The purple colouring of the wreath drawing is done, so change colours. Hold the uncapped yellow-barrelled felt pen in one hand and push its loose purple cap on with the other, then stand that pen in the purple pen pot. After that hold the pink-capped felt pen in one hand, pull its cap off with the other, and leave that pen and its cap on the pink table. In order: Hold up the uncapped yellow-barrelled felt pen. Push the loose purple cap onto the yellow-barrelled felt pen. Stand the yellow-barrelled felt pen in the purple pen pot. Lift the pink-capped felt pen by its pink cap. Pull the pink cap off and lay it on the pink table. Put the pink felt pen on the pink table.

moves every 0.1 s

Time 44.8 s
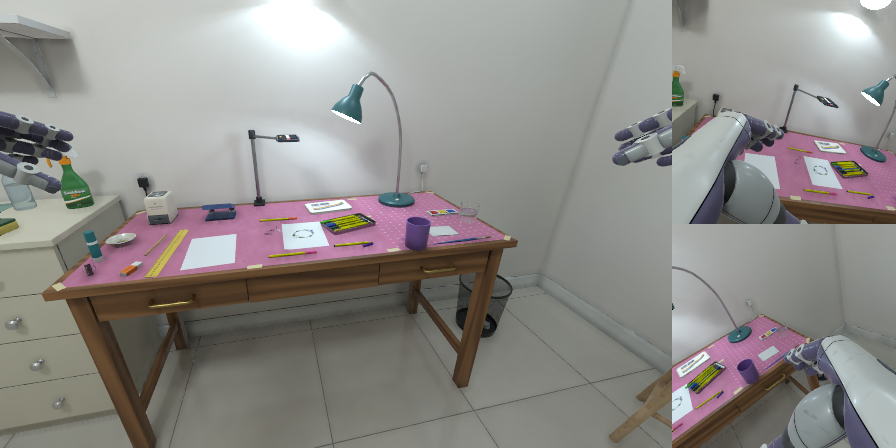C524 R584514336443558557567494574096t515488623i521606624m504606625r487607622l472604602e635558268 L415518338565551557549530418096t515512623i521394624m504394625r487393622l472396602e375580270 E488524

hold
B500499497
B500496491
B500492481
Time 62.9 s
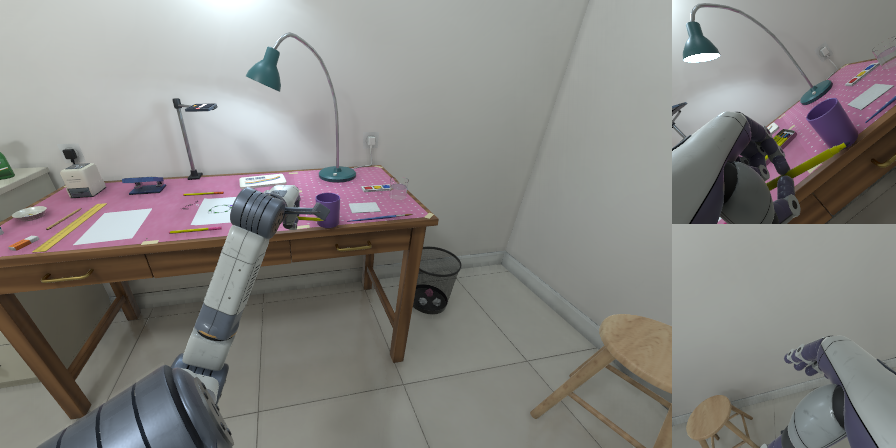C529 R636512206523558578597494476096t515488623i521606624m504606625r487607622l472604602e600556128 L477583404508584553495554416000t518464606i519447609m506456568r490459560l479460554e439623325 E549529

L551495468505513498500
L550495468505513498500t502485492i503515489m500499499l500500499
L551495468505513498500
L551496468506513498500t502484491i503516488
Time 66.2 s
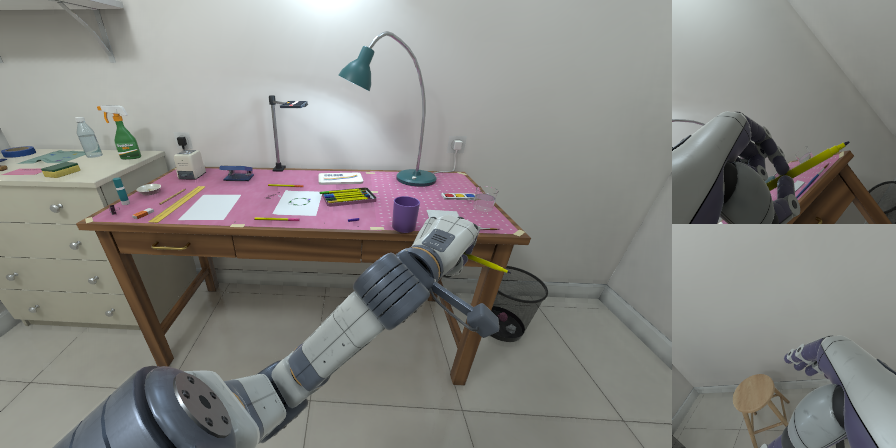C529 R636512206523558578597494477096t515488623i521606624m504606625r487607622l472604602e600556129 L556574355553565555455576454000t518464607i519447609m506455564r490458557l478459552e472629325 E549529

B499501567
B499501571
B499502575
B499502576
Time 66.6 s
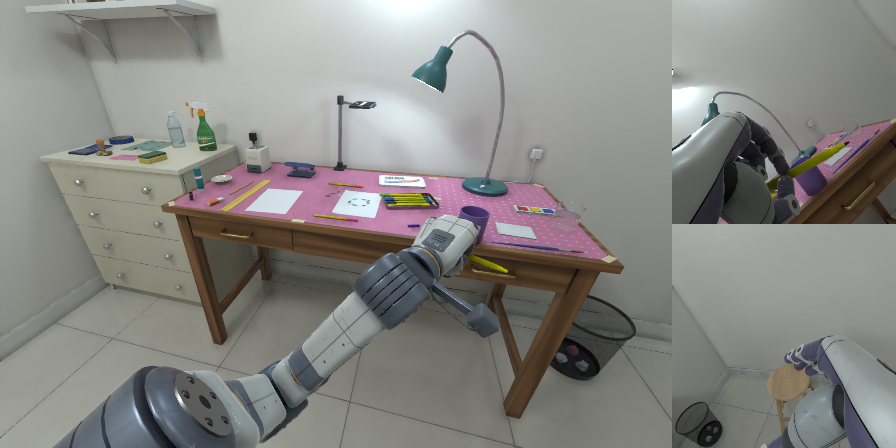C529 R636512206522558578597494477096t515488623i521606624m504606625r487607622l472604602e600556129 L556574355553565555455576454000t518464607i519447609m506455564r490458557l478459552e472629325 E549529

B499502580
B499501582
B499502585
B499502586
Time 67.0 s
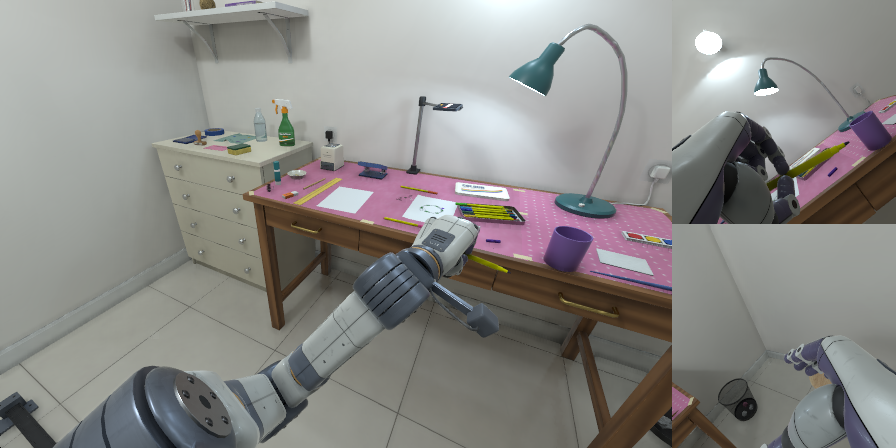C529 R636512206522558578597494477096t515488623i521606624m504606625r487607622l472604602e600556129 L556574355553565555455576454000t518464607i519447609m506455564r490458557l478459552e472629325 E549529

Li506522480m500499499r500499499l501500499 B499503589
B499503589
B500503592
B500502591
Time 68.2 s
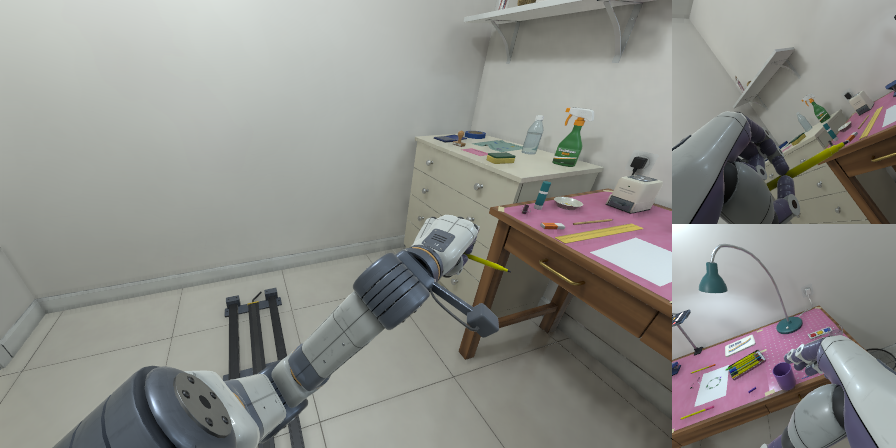C529 R636512206522558578597494477096t515488623i521606624m504606625r487607622l472604602e600556129 L556574355553565555455576453000t518464607i519447609m506454563r490457556l478459551e472629324 E549529

B501502580
B501501577
B501502574
B501502571
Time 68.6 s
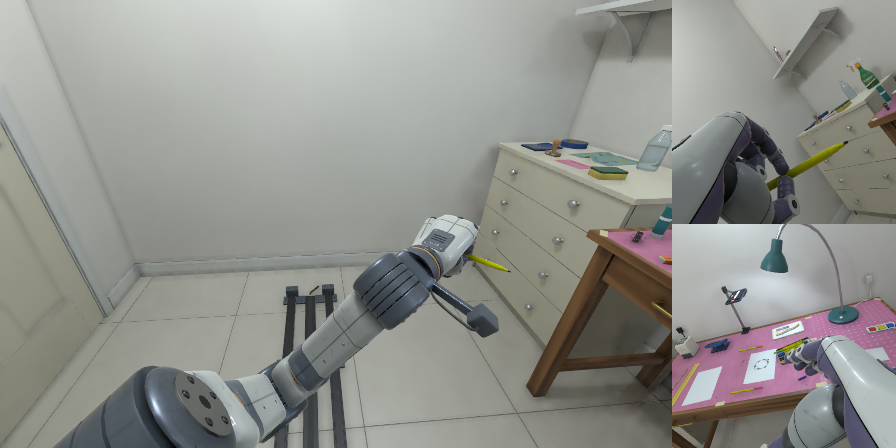C529 R636512206522558578597494477096t515488623i521606624m504606625r487607622l472604602e600556129 L556574355553565555455576453000t518464607i519447609m506454563r490457556l478459551e472629324 E549529

B501501567
B501501564
B501501559
B501501555
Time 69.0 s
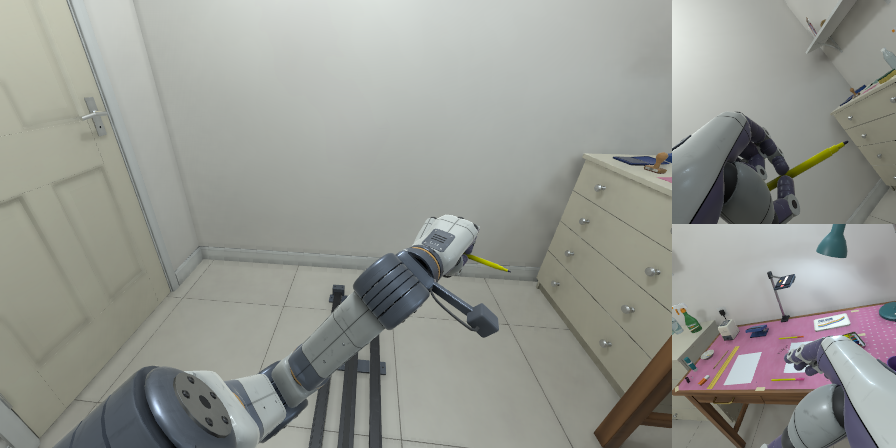C529 R636512206523558578597494477096t515488623i521606624m504606625r487607622l472604602e600556129 L556574355553565555455576454000t518464607i519447609m506454563r490457556l478459551e472629325 E549529

B500500550
B500500545
B500500539
Lt502478486i506522479 B501501534
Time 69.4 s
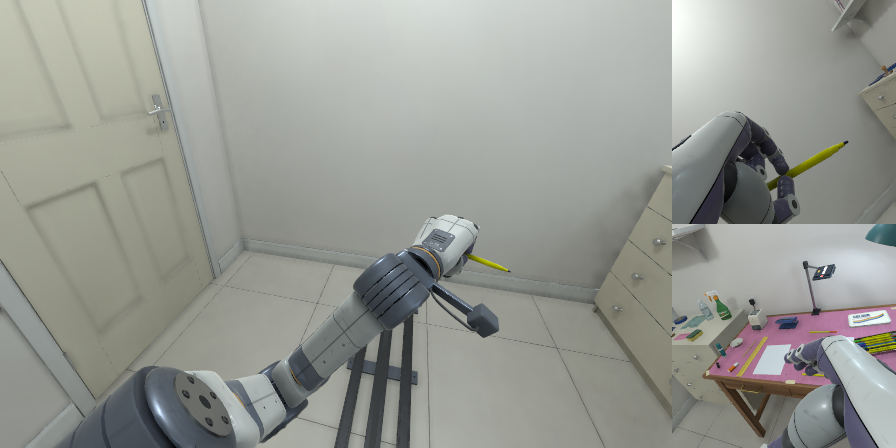C529 R636512206523558578597494477096t515488623i521606624m504606625r487607622l472604602e600556129 L556574355553565555455576454000t518464607i519447609m506454563r490457556l478459551e472629325 E549529

B501501529
B501500524
B500500518
B500500512
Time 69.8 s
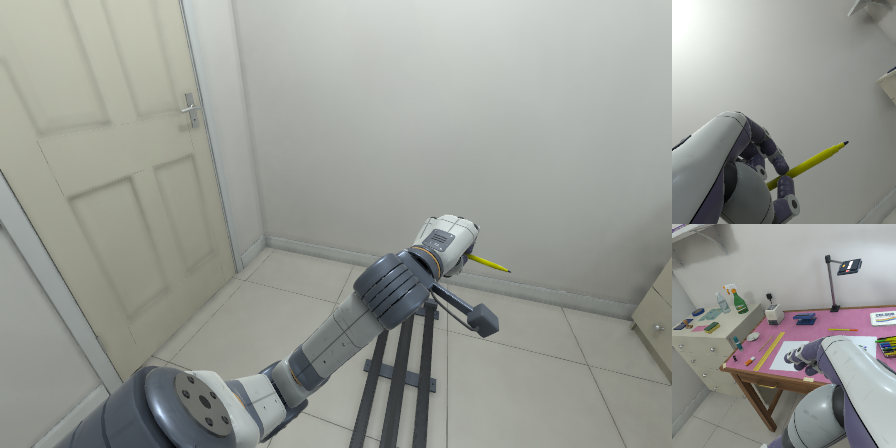C529 R636512206523558578597494476096t515488623i521606624m504606625r487607622l472604602e600556128 L556574355552565555455576453000t518464607i519447609m506454563r490457556l478459551e472629324 E549529

B500500507
hold
hold
hold
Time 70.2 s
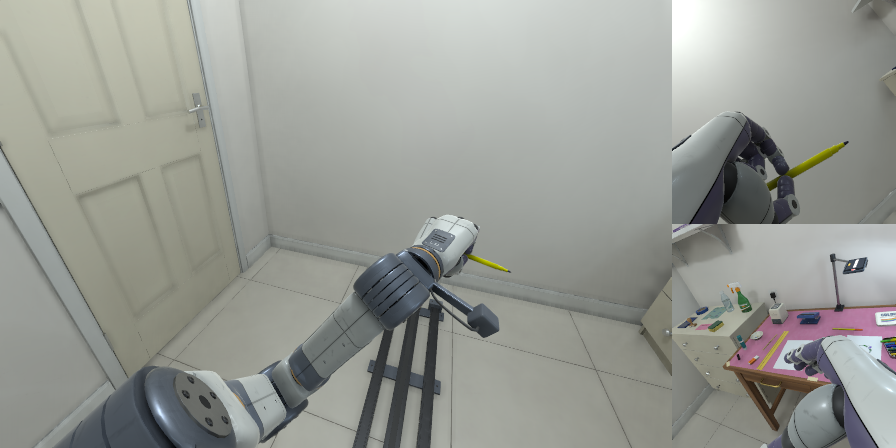C529 R636512205523558578597494476096t515488623i521606624m504606625r487607622l472604602e600556128 L556574355552565555455576453000t518464607i519447609m506454563r490457556l478459551e472629324 E549529

E494500
E476500
E448500
E417500
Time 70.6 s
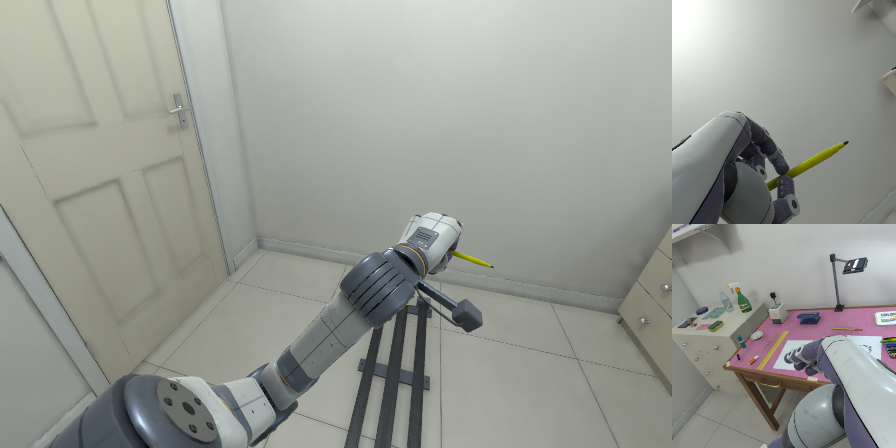C529 R637512216517558580599494484096t515488623i521606624m504606625r487607622l472604602e607556137 L546574359548565559459576450000t518464607i519447609m506454563r490457556l478459551e465629322 E545529

E387500
E362500
E344500
E333500
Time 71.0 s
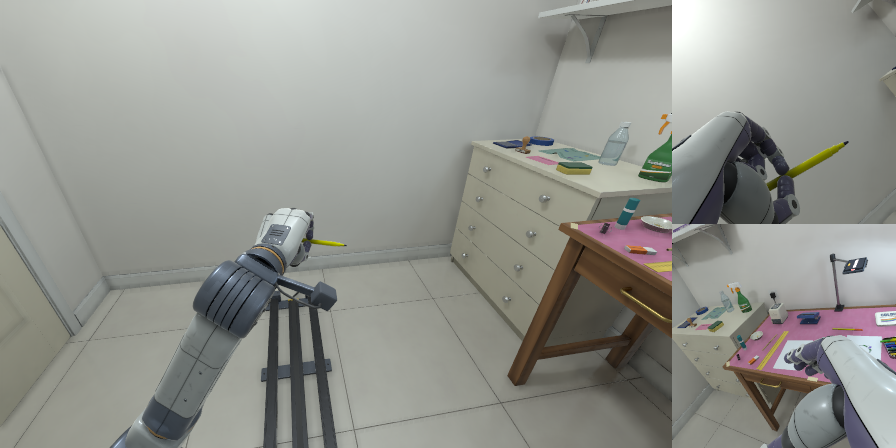C529 R624512286475558577594494535096t515488623i521606624m504606625r487607622l472604602e638556202 L475574365512565575489576436000t518464607i519447609m506454563r490457556l478459551e422629293 E515529

E332500
E339500
E355500
E378500
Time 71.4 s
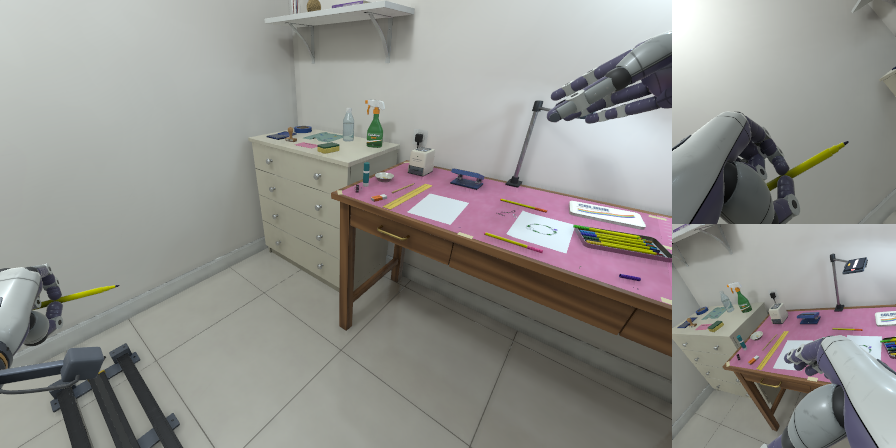C529 R560512352432558545551494586096t515488623i521606624m504606625r487607622l472604602e623556295 L394574319462565566531576444000t518464607i519447609m506454563r490457556l478459551e398629230 E476529

E408500
E442500
hold
hold
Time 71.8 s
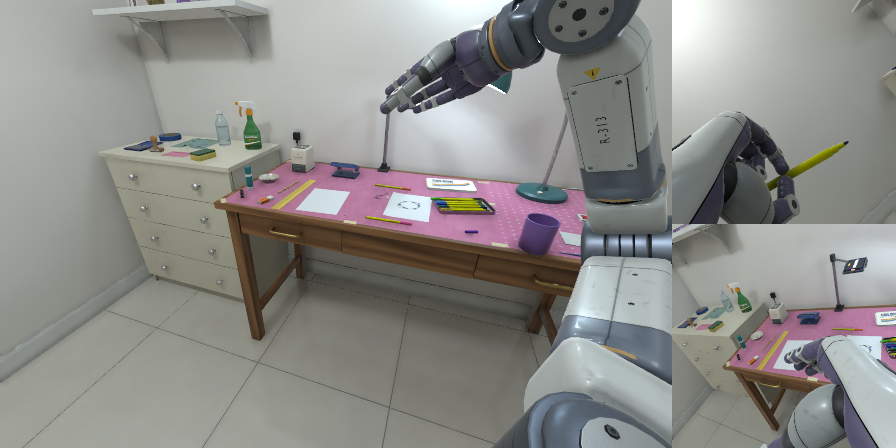C529 R518512364421558521521494597096t515488623i521606624m504606625r487607622l472604602e596556331 L370574282443565551547576456000t518464607i519447609m506454563r490457556l478459551e403629198 E458529

hold
hold
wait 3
Ri499500500m500496500
Ri497500500m500476497r500484501l500495502
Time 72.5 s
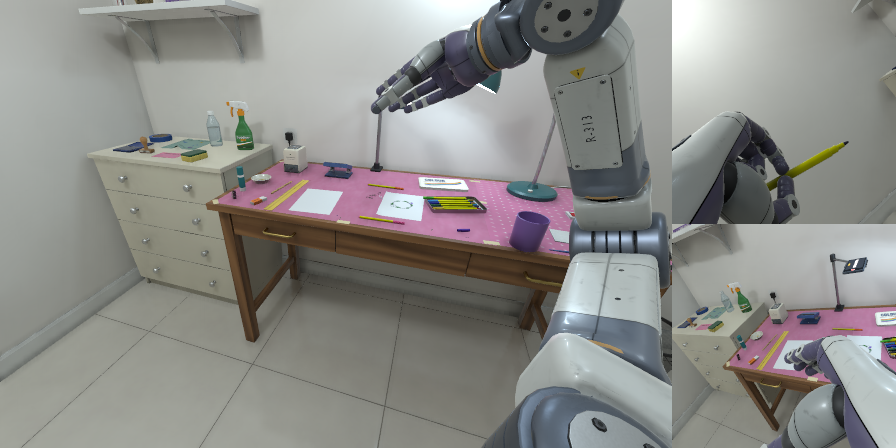C529 R516512365421558520520494598096t515488623i521606624m504603625r487606622l472604602e594556332 L369574280443565550548576457000t518464607i519447609m506454563r490457556l478459551e403629197 E457529

Ri496500500m501450480r500456492l502471507
Ri495500500m502446456r502438465l506442491
Rm502467457r503453448l507442463
Rm501488474r502480458l505468455
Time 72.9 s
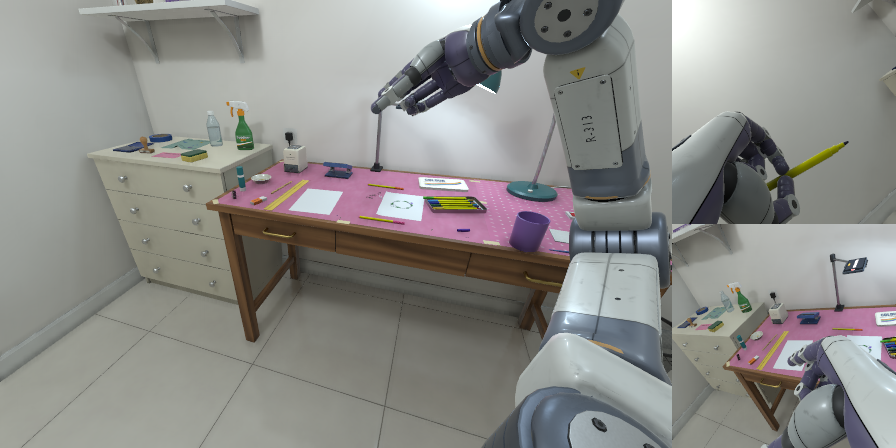C529 R516512365421558520520494598072t515488623i515605624m506545581r490540579l479539582e594556332 L369574280443565550548576457000t518464607i519447609m506454563r490457556l478459551e403629197 E457529

Rr501497481l501493468
Rm500499495l500500490
Rr500500498l501500498 Lt502479487i506523478
Rr500500498l501500498
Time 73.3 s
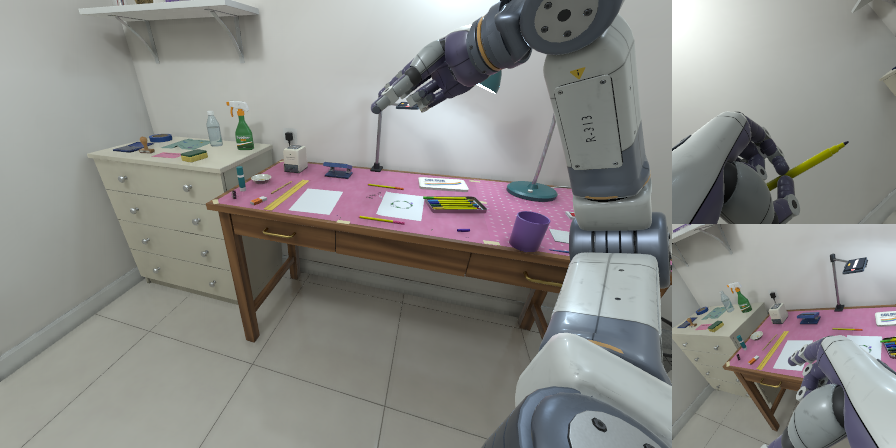C529 R516512365421558520520494598072t515488623i515605624m506544575r490540569l479538562e594556332 L369574280443565550548576457000t518464607i519447609m506454563r490457556l478459551e403629197 E457529

Rr500500498
Rr500500498
Rl500501499
Rr500501499
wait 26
R499501500499500501500
R496502499497499503500
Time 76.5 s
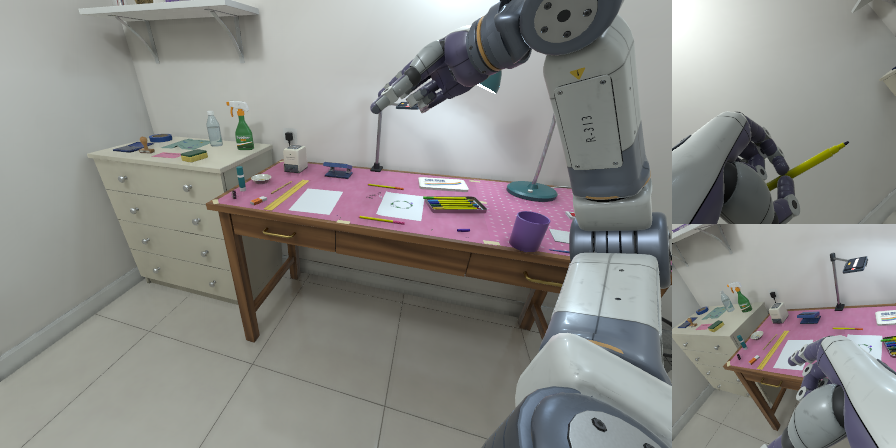C529 R516512365421558519520495598072t515488623i515605624m506544574r490540566l479539560e595556332 L369574280443565550548576457000t518464607i519447609m506454563r490457556l478459551e403629197 E457529

R491504497494497506500
R487505495490496510500
R485506494486495514500
R483507492481495518500
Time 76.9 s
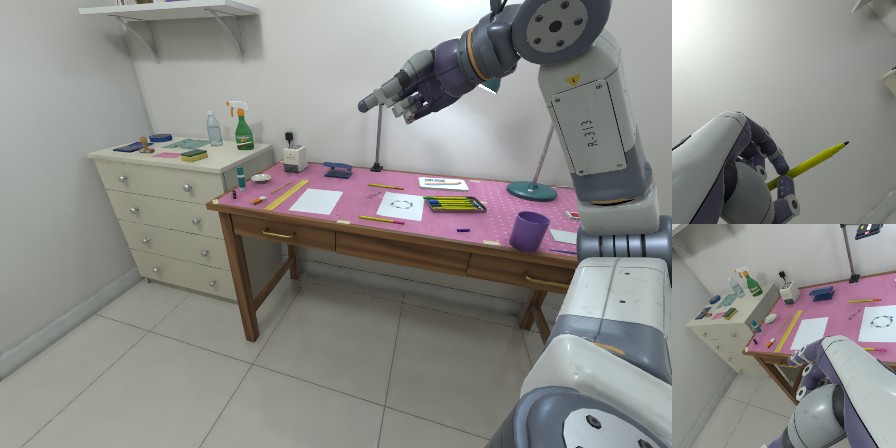C529 R510514362412547507514512598072t515488623i515605624m506544574r490540566l479539560e597557330 L369574280443565550548576457000t518464607i519447609m506454563r490457556l478459551e403629197 E457529

R482506491476494521500
R481505490471495524500 Lt501479488i506523477
R483503490465496527500
R485500491459497530500e516503483
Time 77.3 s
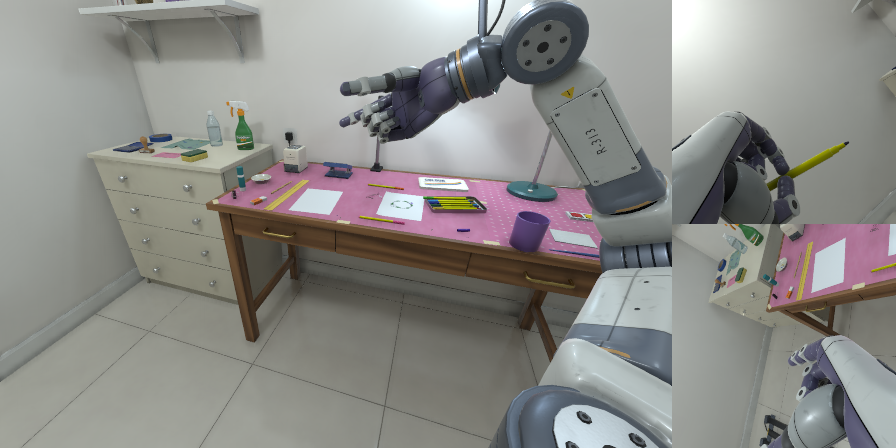C529 R503515357402514488497553585072t515488623i515605624m506544574r490540566l479539560e602557324 L369574280443565551548576457000t518464607i519447609m506455563r490457556l478459551e403629197 E457529

R490496495453499533500e516503481
R496492501448501536500
R503490509442503537500
R511489519438505539500
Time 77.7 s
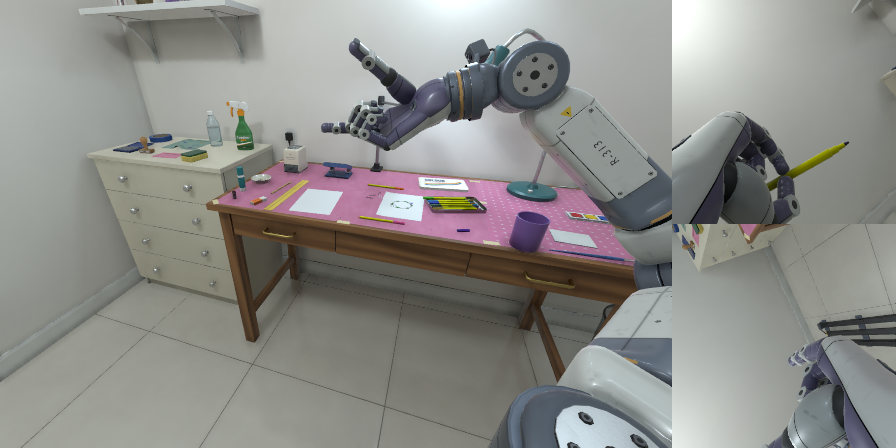C529 R502509359408460501462587531072t515488623i515605624m506544574r490540566l479539560e608558316 L369574280443565551548576457000t518464607i519447609m506455563r490457556l478459551e403629197 E457529

R519491530434507540500
R528496540432509541500
R538502548431511543500
R547512553432513545500
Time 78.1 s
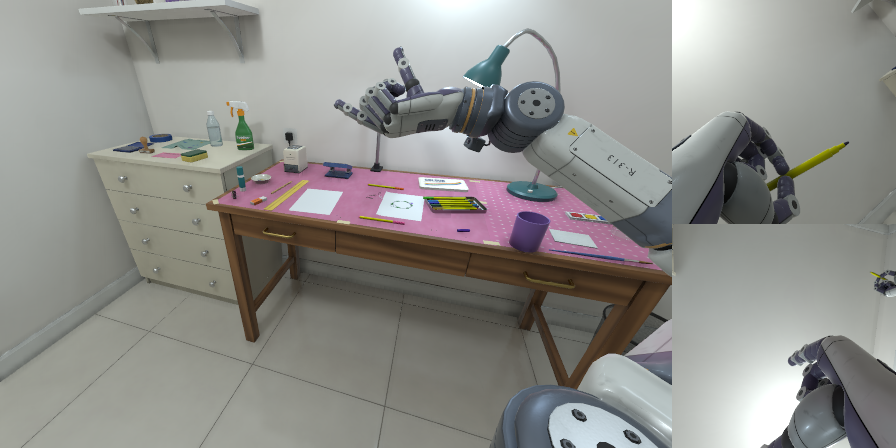C529 R515508378443444561419549469072t515488623i515605624m506544574r490540566l479539560e614557306 L369574280443565551548576457000t518464607i519447609m506455563r490457556l478459551e403629197 E457529

R554522555433514547500
R560533553436516548500
R565542549440518548500
R568550541444520547500
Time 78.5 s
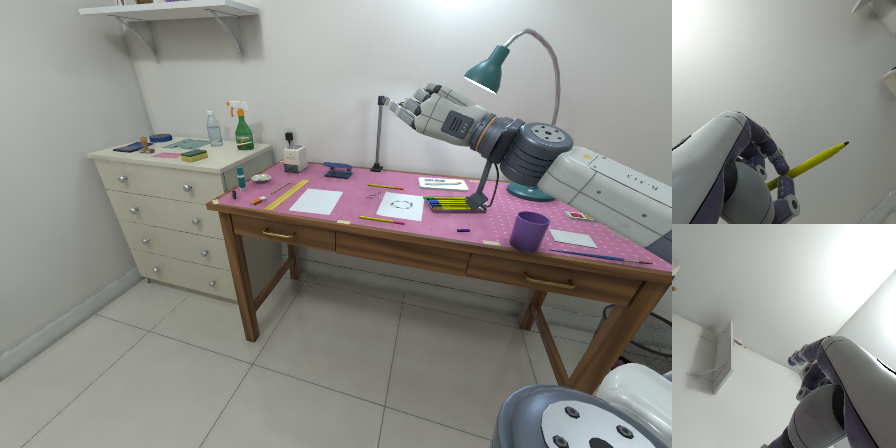C529 R541523400485494599408464484072t515488623i515605624m506544574r490540566l479539560e618555295 L369574280443565551548576457000t518464607i519447609m506455563r490457556l478459551e403629197 E457529

R568555531450521546500
R566557521455523544500
R561557512461523541500
R555553504467523536500
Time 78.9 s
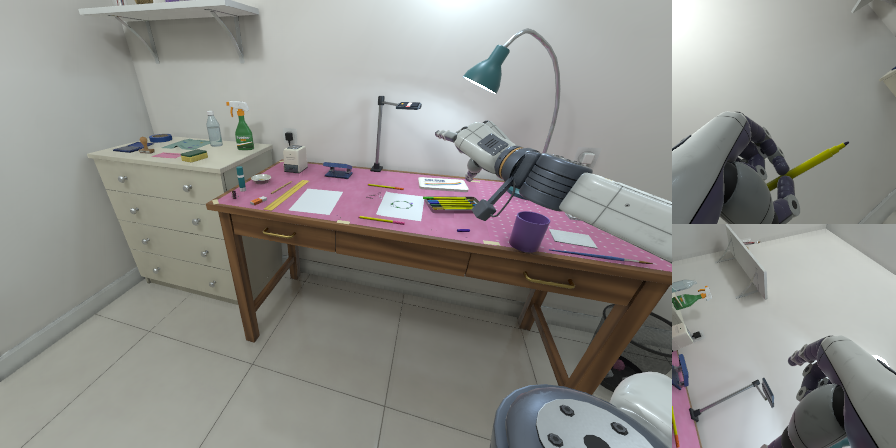C529 R567548407501548588447426541072t515488623i515605624m506544574r490540566l479539560e620553285 L369574280443565551548576457000t518464607i519447609m506455563r490457556l478459551e403629197 E457529

R548549498472522531500e502491482
R541542495477520527500
R532535493482517521500
R524526493486514516500
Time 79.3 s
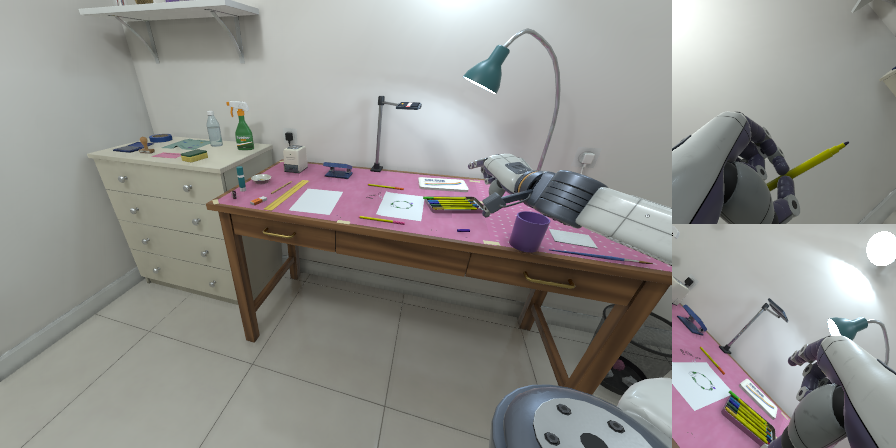C529 R582565404499572569488431572072t515488623i515605624m506544574r490540566l479539560e621551279 L369574280443565551548576457000t518464607i519447609m506455563r490457556l478459551e403629197 E457529

R516518494490510511500
R509509497
R503503499498502502500
hold
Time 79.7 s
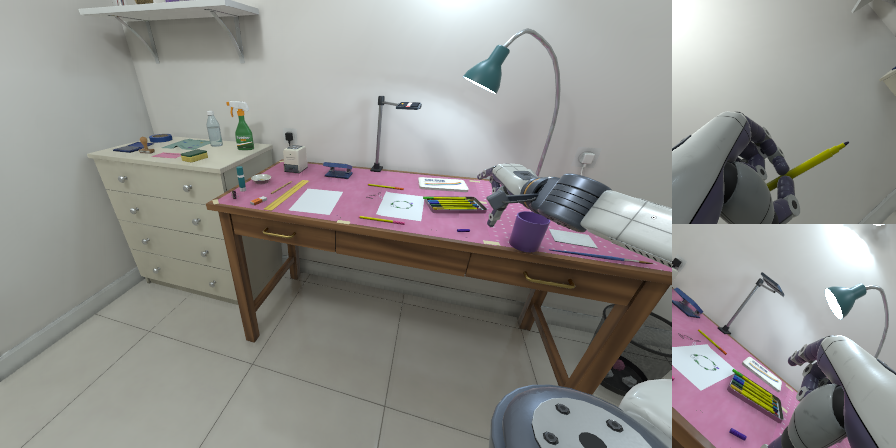C529 R586568403498577564499436577072t515488623i515605624m506544574r490540566l479539560e621550277 L369574280443565550548576457000t518464607i519447609m506455563r490457556l478459551e403629197 E457529

R499500500
hold
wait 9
R502503504499500500500t500508502i500486502
R503506508497500500500t500512501i500482498
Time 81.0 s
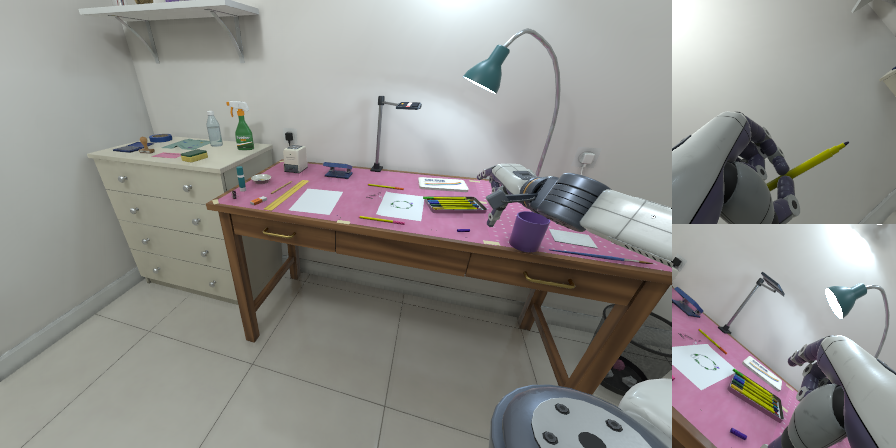C529 R586569403498577564498436577068t515489623i515602625m506544574r490540566l479539560e621550278 L369574280443565550548576457000t518464607i519447609m506455563r490457556l478459551e403629197 E457529

R504510513496500500500t500512501i500485496
R504511515495500499500t500510498i501487485
R505512516494500500500t500509493i501489485
R505512516494500500500t500512485i501490489
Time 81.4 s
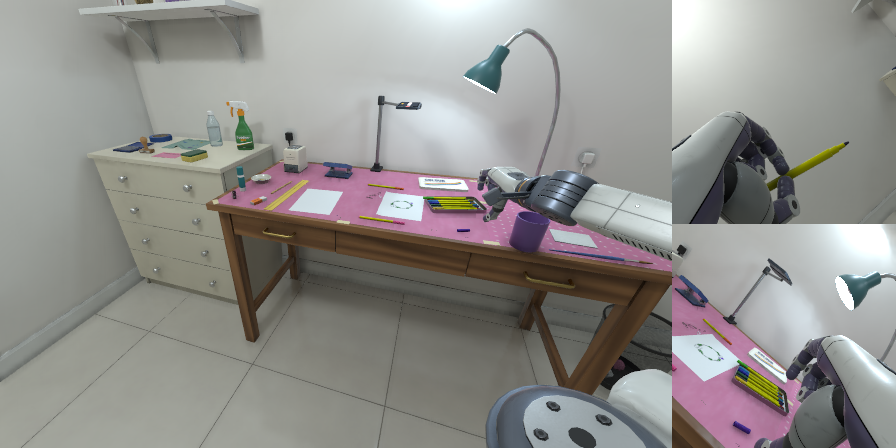C529 R587573408499581559498441581041t515505622i516579612m506544574r490540566l479539560e620546284 L369574280443565550548576457000t518464607i519447609m506455563r490457556l478459551e403629197 E457529

R505512517494500500500t500511484i501491496
R505512517494500499500t501511489i501494499
R505512517494500499500t501511495i501495500
R505512516494500500500t500505499i500498499
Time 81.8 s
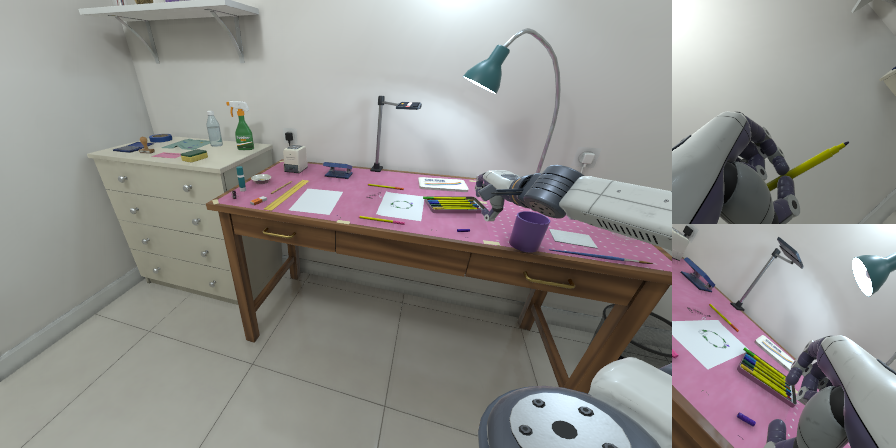C529 R589578415499586551498449586022t516520607i517570608m506544574r490540566l479539560e617541291 L369574280443565550548576457000t518464607i519447609m506455563r490457556l478459551e403629197 E457529

R505512516494500500500t500507498i501490496m500500498r500500498l500500498
R506513517494500500500t500501500i500499500m500499500r500500499l500500499
R505513517494500500500t501502500m500500501
R505512517494500500500t501504499i500498500m501500500e490495521
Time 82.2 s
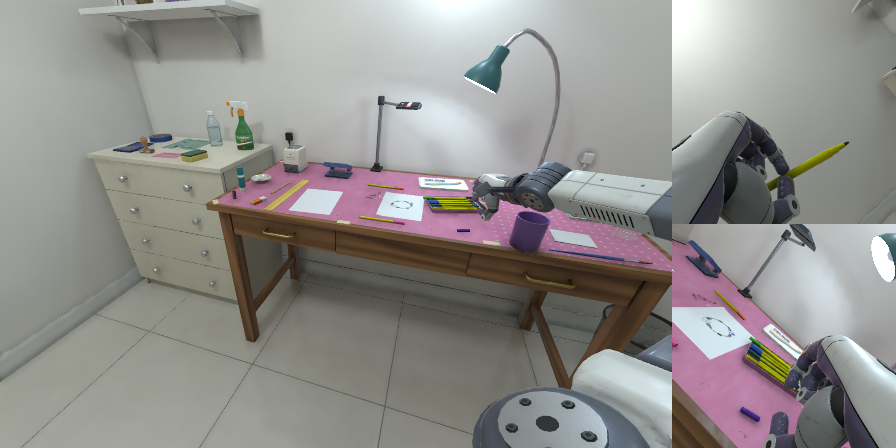C529 R591583421499590544498456590015t517525606i517567607m506543574r490540565l479539559e613538299 L369574280443565550548576457000t518464607i519447609m506455563r490457556l478459551e403629197 E457529

R505512516494500499500t501512496i502489495m500500497r500500497l500500498e491499520
R506512517494500499500t500500501i500501500m500500501r500500501l500500501e492505520
R506512517494500500500i499506502m500500501
R506512517494500500500t500494502m500500502
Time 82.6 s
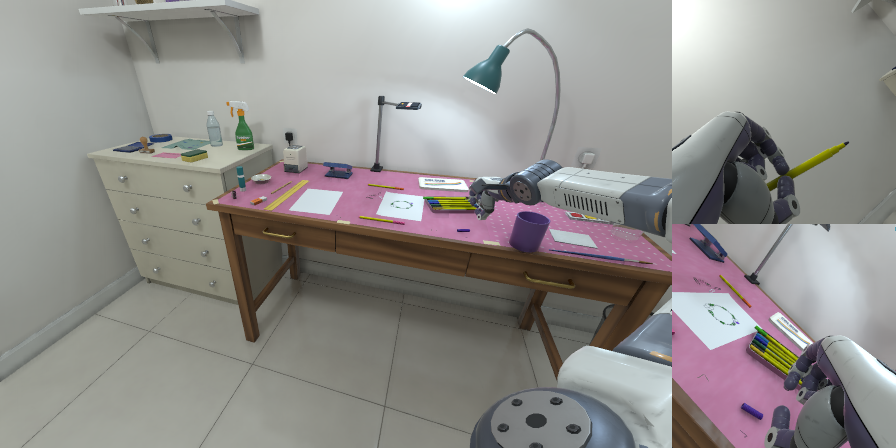C529 R593588427499593536497464593011t517528606i518565606m506543574r490540566l479539559e610539307 L369574280443565550548576457000t518464607i519447609m506455563r490457556l478459551e403629197 E457529

R505513517494500500500
R505512517495500499500
R505512516495500499500
R504510513496500500500
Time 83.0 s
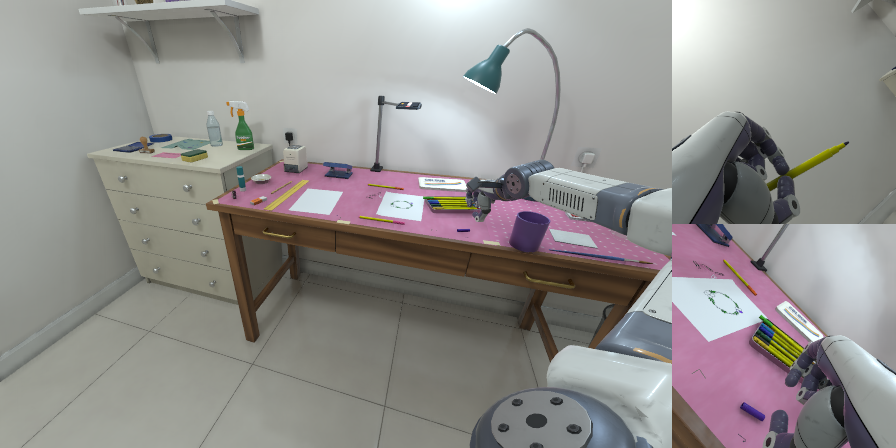C529 R595593434499596529497471596014t517526606i517568607m506543574r490540566l479539560e607546315 L369574280443565550548576457000t518464607i519447609m506455563r490457556l478459551e403629197 E457529

R503508509496501500500
R502505506
R501503504
hold
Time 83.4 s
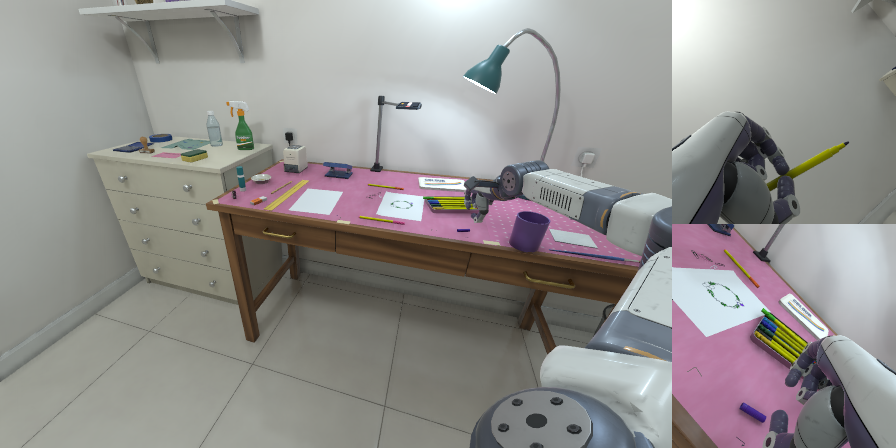C529 R596596436499597525498475597014t517526606i517568607m506543574r490540566l479539560e605550319 L369574280443565550548576457000t518464607i519447609m506455563r490457556l478459551e403629197 E457529

R500500500 Lt500479488i506523476
hold
hold
R500505503496500500500
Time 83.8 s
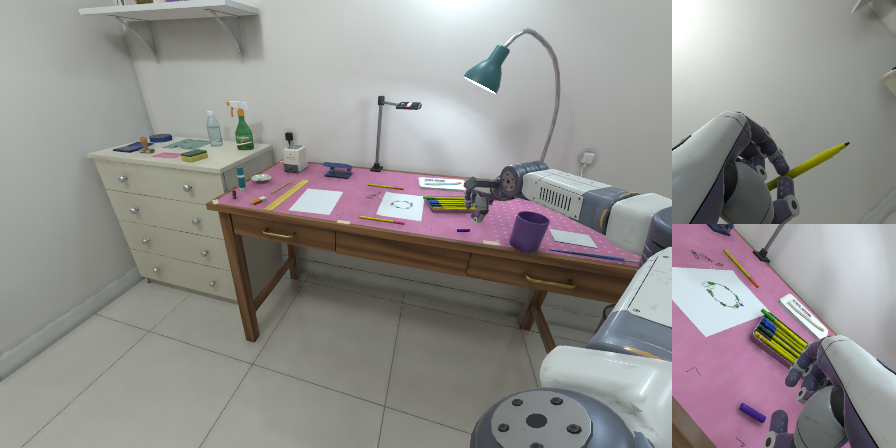C529 R596596436500597526498474597014t517526606i517568607m506543574r490540566l479539560e605550319 L369574280443565550548576457000t517464607i519447609m506455563r490457556l478459551e403629197 E457529

R500511505492500500500
R500519508488500500500
R500523509486500499500
R500527508485500499500
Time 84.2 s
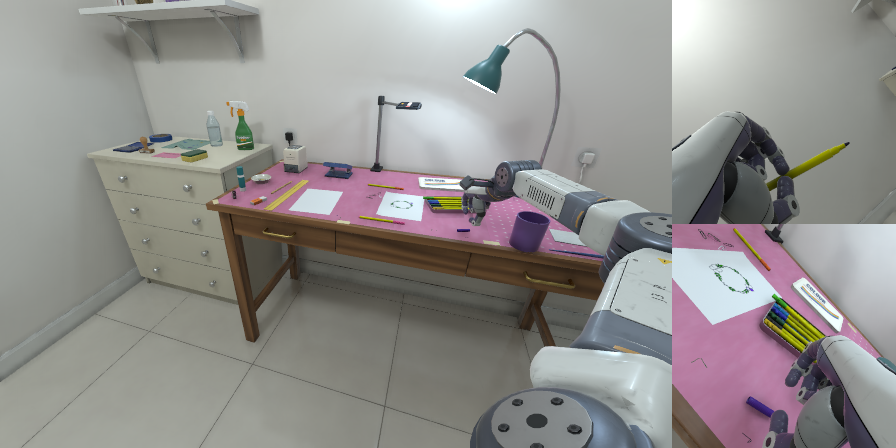C529 R597601438500599514497486599014t517526606i517568607m506543574r490540566l479539560e600557327 L369574280443565550548576457000t517464607i519447609m506455563r490457556l478459551e403629197 E457529

R500529507487501500500
R500525504492501500500
R500519501
R500511499
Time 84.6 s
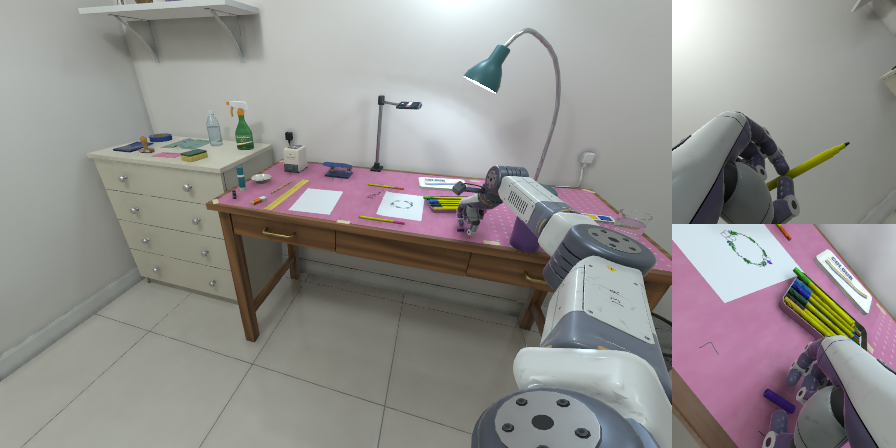C529 R596612440500600499498501600014t517526606i517568607m506543574r490540566l479539560e592565334 L369574280443565550548576457000t517464607i519447609m506455563r490457556l478459551e403629197 E457529

R500506499
hold
hold
Ri500500501
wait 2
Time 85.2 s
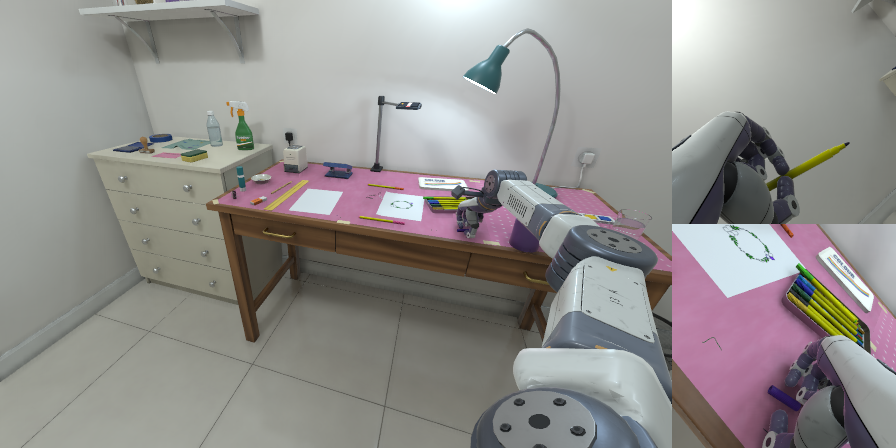C529 R596613439500600500498500600014t517526606i517568608m506543574r490540566l479539560e592565334 L369574280443565550548576457000t517464607i519447609m506455563r490457556l478459551e403629197 E457529

Rt500505500i500495500
hold
Ri500495500
Ri500495500
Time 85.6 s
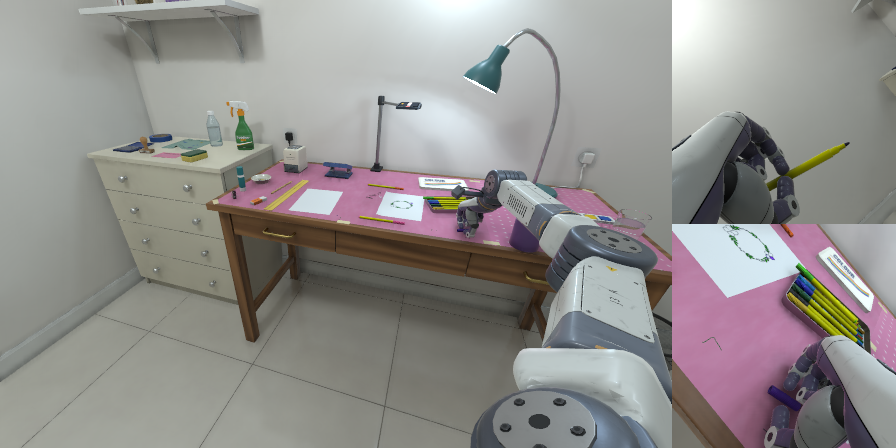C529 R596613439500600500498500600007t517531606i518563608m506543574r490540566l479539560e592565334 L369574280443565550548576457000t517464607i519447609m506455563r490457556l478459551e403629197 E457529

Rt500501500i501495500
Rt500502500i500495500
Rt500503500i500495500
Rt500503500i500495500
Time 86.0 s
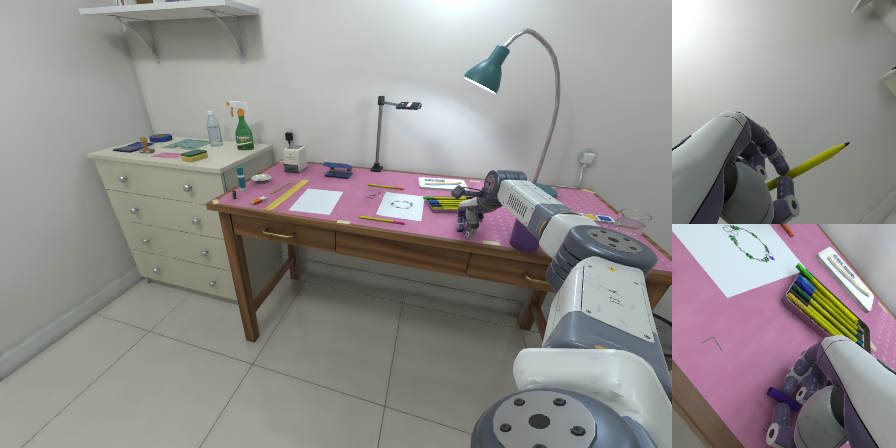C529 R596613439500600500498500600001t517533606i518557608m506543574r490540566l479539560e592565334 L369574280443565550548576457000t517464607i519447609m506455563r490457556l478459551e403629197 E457529

Rt500503500i500495500
Rt500503500i500495500
Rt501502498i501498498r500500499
Rt501508495i502493495m500500497r500500497l500500498
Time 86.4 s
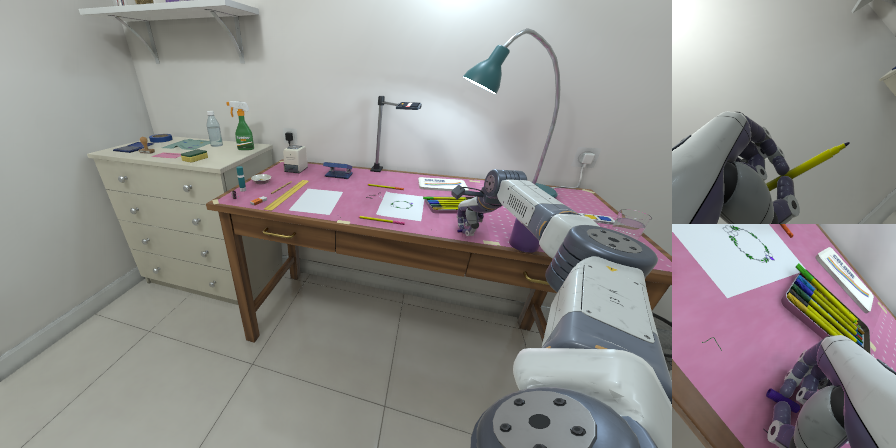C529 R596613439500600500498500600000t518535606i519554608m506543574r490540566l479539560e592565334 L369574280443565550548576457000t517464607i519447609m506455563r490457556l478459551e403629197 E457529

Rt502513492i503488492l501500497
Rt501513493i502487492m500500497r500500497
Rt502514493i503486491m500500497r500500497l501501497
Rm500500497r500500497
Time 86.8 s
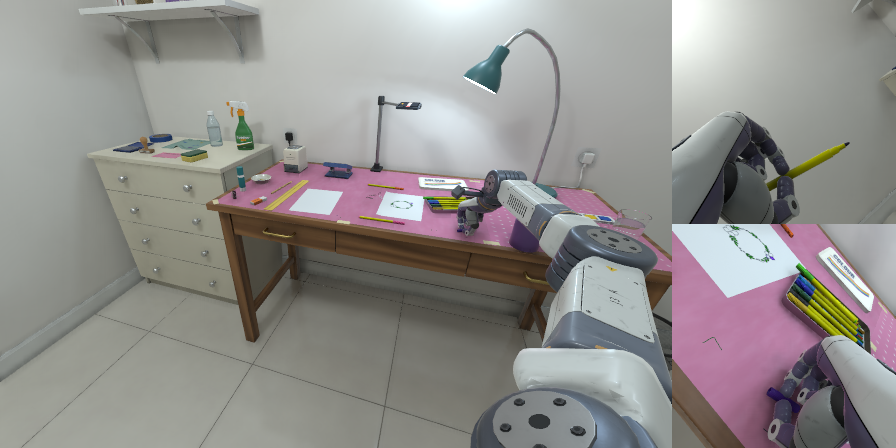C529 R596613439500600500498500600000t518536605i519554608m507543570r490540562l479540556e592565334 L369574280443565550548576457000t517464607i519447609m506455563r490457556l478459551e403629197 E457529

Ri503486491m500500497r500500497l500500498
Rm500500497r500500497l500500498
hold
R500498501m500500497r500501497l500501498 L501500502
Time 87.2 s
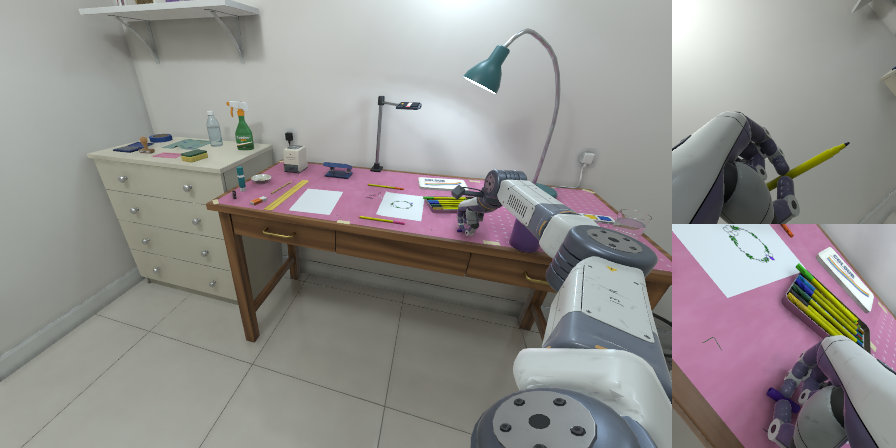C529 R596613439500600500498500600000t518536606i519554608m507543566r491540559l479540553e592565334 L369574280443565550548576457000t517464607i519447609m506455563r490457556l478459551e403629197 E457529

R499487501 L507501511502502501500
R497472499 L514501524504504502500
R489457494501499501500t501514492i503486490m500501498r499501499l500501499 L521502537506506504500
R480451488502497501500 L525502544508507505500
